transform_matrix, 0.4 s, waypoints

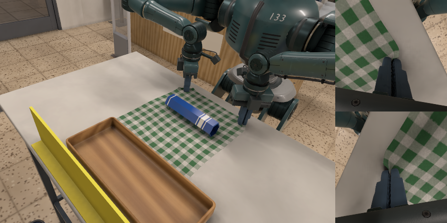R 283 -117 13, 1 0 -100, 71 70 1, 2. L 281 126 13, 0 0 -100, -71 71 0, 3. Base. Camera 880 354 498, -57 -53 -62, -72 69 7
right matrix: -0.705 0.710 0.008 0.283 0.710 0.705 0.002 -0.117 -0.004 0.007 -1.000 0.013; gripper: 0.002
left matrix: -0.706 -0.708 0.001 0.281 -0.708 0.706 -0.002 0.126 0.001 -0.002 -1.000 0.013; gripper: 0.003
base: 0.000 0.000 0.000

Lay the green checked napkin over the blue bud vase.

right matrix: -0.586 0.811 -0.006 0.297 0.798 0.577 0.174 -0.118 0.145 0.097 -0.985 0.040; gripper: 0.005
left matrix: -0.586 -0.810 -0.014 0.296 -0.797 0.579 -0.174 0.127 0.149 -0.091 -0.985 0.040; gripper: 0.000
